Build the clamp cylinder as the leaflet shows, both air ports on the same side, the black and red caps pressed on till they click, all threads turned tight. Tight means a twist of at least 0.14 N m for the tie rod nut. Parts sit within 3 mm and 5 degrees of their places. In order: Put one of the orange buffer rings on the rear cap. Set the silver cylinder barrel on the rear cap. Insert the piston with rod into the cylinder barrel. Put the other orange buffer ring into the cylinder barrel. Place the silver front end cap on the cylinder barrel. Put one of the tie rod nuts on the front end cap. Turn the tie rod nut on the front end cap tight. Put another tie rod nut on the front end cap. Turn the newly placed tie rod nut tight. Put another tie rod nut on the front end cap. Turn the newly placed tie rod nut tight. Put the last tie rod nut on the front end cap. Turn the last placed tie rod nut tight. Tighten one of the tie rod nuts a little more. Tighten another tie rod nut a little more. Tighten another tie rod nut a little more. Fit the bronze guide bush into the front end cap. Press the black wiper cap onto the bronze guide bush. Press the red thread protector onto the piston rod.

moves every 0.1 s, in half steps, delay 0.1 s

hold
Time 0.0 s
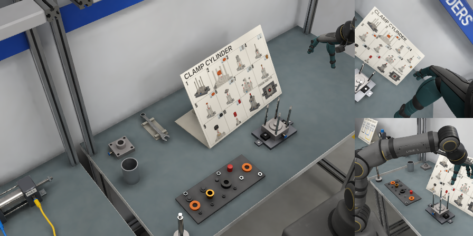C546 R612725535500600500442500582080t513490603i520589604m505590605e630701441

hold
Ri501500500
Rm501500500
Ri502500500m502500500
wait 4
R497500500i500499500
R488506490500496500500t500506501i500491501m500494500
R471514475500492500500t500511501i500486501m500488500
R451526455500484500500t500512501i500486501m500488500
R432536438500478500500t500512500i500488500m500488500
R420544424500474500500t500511500i500496500m500488500
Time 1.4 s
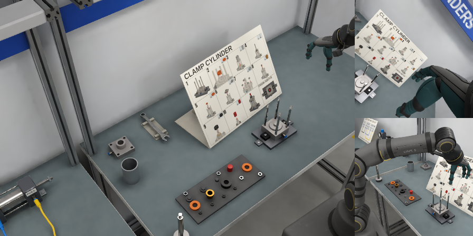C546 R608728532500600500439500579066t513499605i520576606m505580605e630700437

R413546417500474500500t500505500i500497500m500495500
R410548417500472500500t500505500i500497500m500495500
R409548415497472500500t500506500
R409548415497472500500t501522497i499489499m500490498
R409548415499472501500t500501500i500499500m500499500
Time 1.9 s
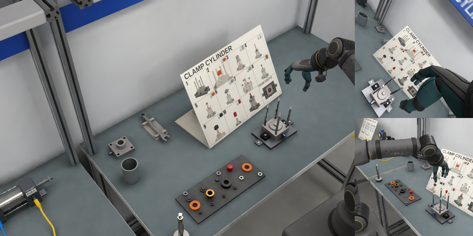C546 R588738514500600501424500565046t513510605i520568606m505569605e631699424

R410548417500472500500
R410548417500470500500
R410548417499472501500
R409548415499472501500
R410548417499472501500
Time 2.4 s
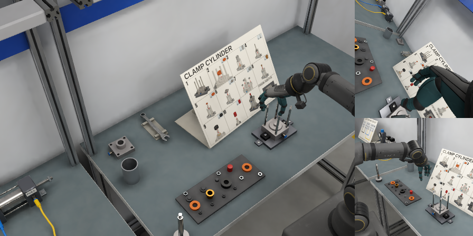C546 R568749495500600501411500546043t513512605i520567606m505568605e632699418

R410548417500472500500
R410548417499472501500
R409548415499472501500
R409548415499470501500
R410548417500470500500
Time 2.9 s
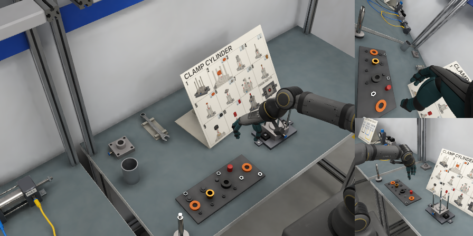C546 R547760476500600500403500526044t513511605i520567606m505568605e630699421

R410548417500472500500
R410548417499472501500
R409546415499472501500
R409548415500472503500
R410548417500472503500
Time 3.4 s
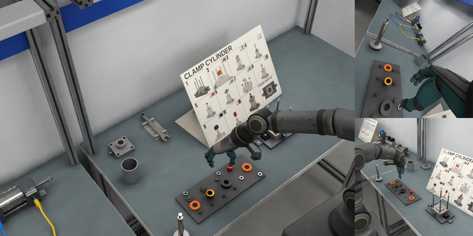C546 R526771457501600500400501504044t513511605i520567606m505568605e621700431

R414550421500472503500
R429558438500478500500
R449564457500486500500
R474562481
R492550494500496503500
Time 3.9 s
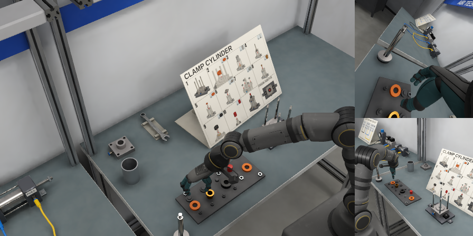C546 R509784441501600500401501485044t513511605i520567606m505568605e605706440

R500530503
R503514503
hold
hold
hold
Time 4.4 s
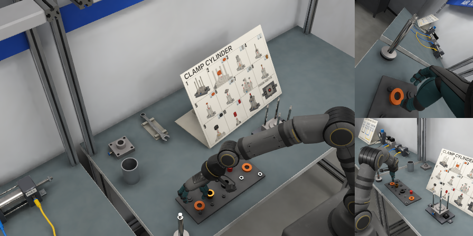C546 R507791440500600500401500484044t513511605i520567606m505568605e602708442

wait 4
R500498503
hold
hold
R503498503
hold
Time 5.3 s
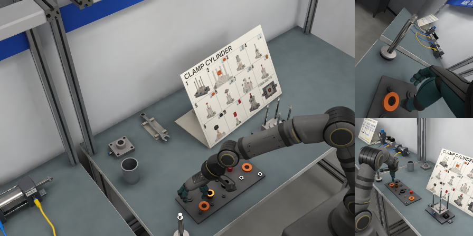C546 R507790440500600500401500484044t513511605i520567606m505568605e602708442

hold
R503496500500506500500
R506492500500514500500
R511488500500524500500
R516484499500532500500
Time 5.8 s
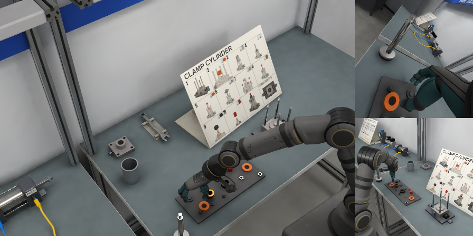C546 R508790440500600500401500489044t513511605i520567606m505568605e603707440

R518480499500540500500
R518476499500544500500
R520476501500546500500
R520476501500546500500
R520478501500544500500
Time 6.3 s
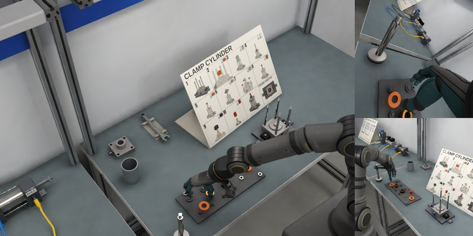C546 R512785439500600500402500520044t513511605i520567606m505568605e607703430

R517480501500542500500
R514484501500534500500
R511492500500528500500
R510510502500520500500
R507530502500516500500
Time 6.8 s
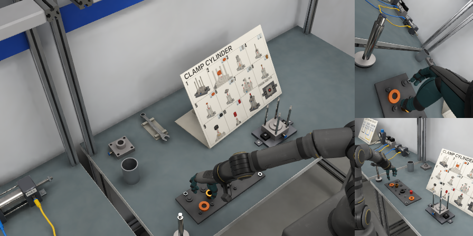C546 R515782439500600500411500546044t513511605i520567606m505568605e611702425

R504544502500510500500
R503544500
R501530501
hold
hold
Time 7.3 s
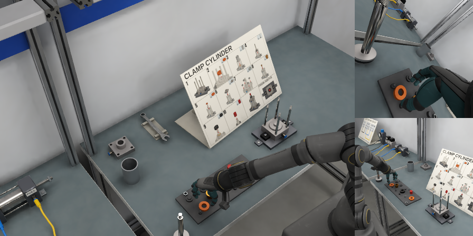C546 R516790439500600500414500551044t513511605i520567606m505568605e607703424

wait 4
R500514497
R497528494
R497538494
R499536499
R500524500
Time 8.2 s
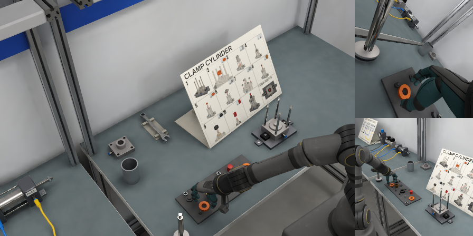C546 R515794438500600500414500551044t513511605i520567606m505568605e605704423

hold
hold
hold
Rt500502500i500497500m500497500
Rt500505500i500495500m500495500
Ri500495500m500495500
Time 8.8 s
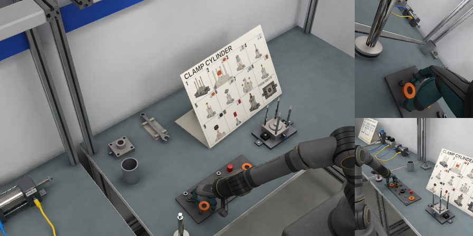C546 R515798438500600500414500551042t513512605i520566606m505567605e603705422

Rt500504500i500494500m500495500
Rt500504500i500494500m500495500
Rt500504500i500494500m500495500
Rt500504500i500494500m500495500
Rt500499500i500499500m500495500
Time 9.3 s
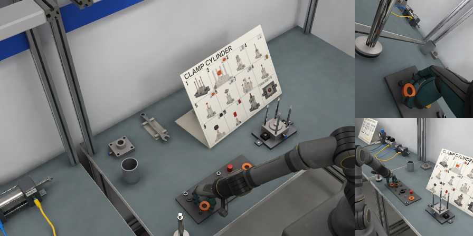C546 R515797438500600500414500551029t513517605i520558606m505559605e603705422

Rt500501500i500498500m500499500
Rt500506499i500496499m500499499
Rt501512498i499494499m500498499
Rt501511498m500497499
Rm500496499
Ri499494498
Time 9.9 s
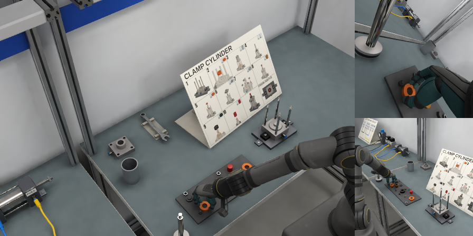C546 R515797438500600500414500551026t513518605i520557606m505558605e603705422

hold
Rt501510498
Rm500496498
hold
R501496501t501511498i500494499m500495499
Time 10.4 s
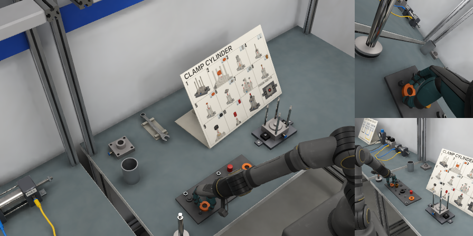C546 R515797438500600500414500551026t513518605i520557606m505557605e603705422

R501482501
R503462503
R511442515500502500500m500495498
R521432529500504500500
R543436556499506499500
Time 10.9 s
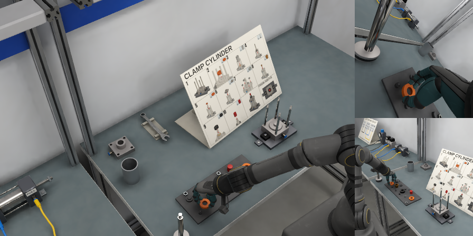C546 R515792438500600500414500551026t513518605i521557606m505557606e606703423

R559446576499510499500
R573454594500512500500
R577456598501512499500t501512497i498493498
R578458600501512499500t502513497
R578458600499512499500
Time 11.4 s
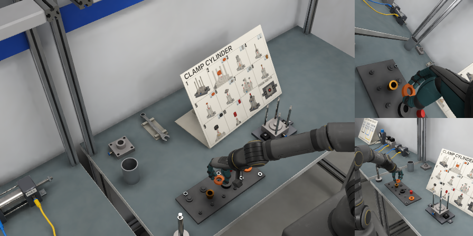C546 R528780454500600500418500557026t513518605i521556606m505557605e621699427

R577458598499512499500
R577456598500512500500
R575456599501512499500
R576458601501512499500
R576458601500512500500
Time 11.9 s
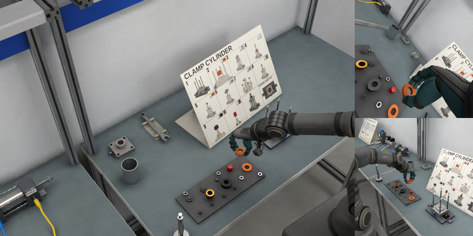C546 R546770476500600500424500565026t513518604i520557606m505557605e634699427

R578458600500512500500
R577458598500512500500
R575458599501512499500
R575458599501512499500
R577458598501512499500
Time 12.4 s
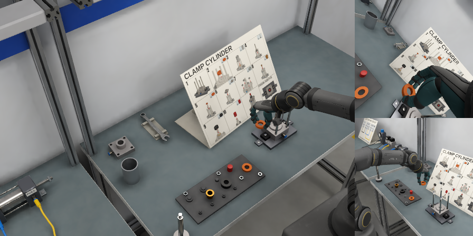C546 R563761498500600500430500571026t513518604i520557606m505557605e639699427

R573460594500512500500
R564468585500510500500
R550488566500508500500
R535510547501506499500t500512497
R520530525
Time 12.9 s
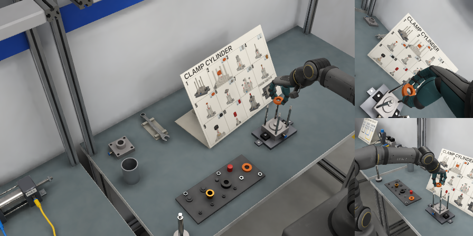C546 R579753517500600500436500577026t513518604i520557606m505557605e635699430

R508536512
R503528503
hold
hold
hold
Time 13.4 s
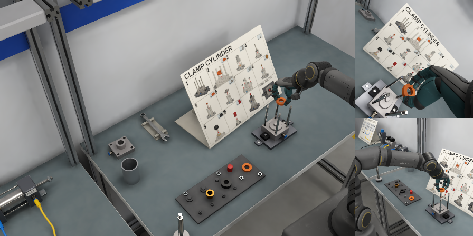C546 R582759520500600500437500578026t512518604i520556606m505557605e632699431

R499500501
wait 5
R499500501
hold
hold
R499518501499500501500
R497536500
R497564500
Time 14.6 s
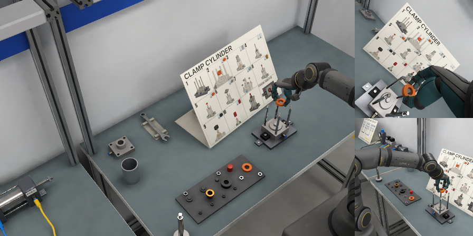C546 R581761520500600500437500578026t512518604i520556606m505557605e631699431

R497582500
R499592501
R501590501
R501576501
R503556500
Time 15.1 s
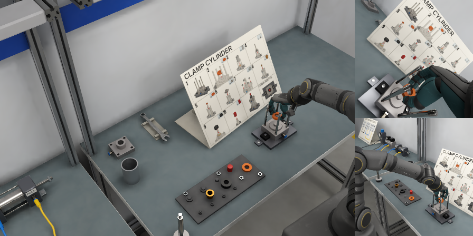C546 R580779520500600500437500578026t512518604i520556606m505557605e624700434

R501530501
R501512501
Rt502512498
hold
hold
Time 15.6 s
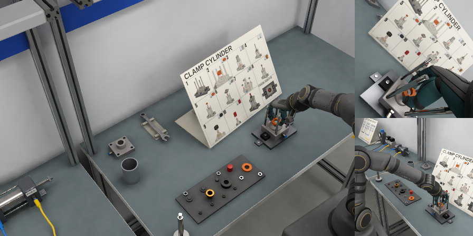C546 R581784520500600500437500578026t513518604i520556606m505557605e620700436

hold
hold
R500502500
R500508500500498500500
R501512501
R500514503
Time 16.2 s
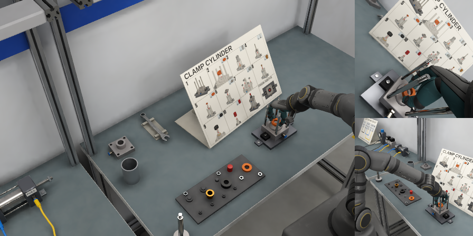C546 R581785520500600500436500577026t513518604i520556606m505557605e620701436

R500512503e486504502
R500510500
R500508500
R500508500
R501508501
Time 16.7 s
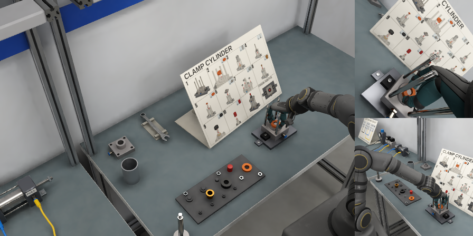C546 R581788520500600500436500577026t513518604i520556606m505557605e618701437

R500508500
hold
R501500501
hold
hold
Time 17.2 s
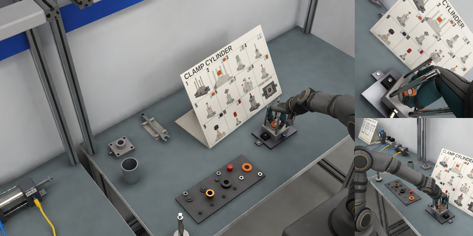C546 R581788520500600500436500577026t513518604i520556605m505557605e618701437

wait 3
Rt500511498i500495499
R500500500t500504500i500498500m500498500
Rt500499500i500501500m500501500
Rt500499500m500501500
Rt500498500i499502500m500502500
Rt500498500i500502500m500502500
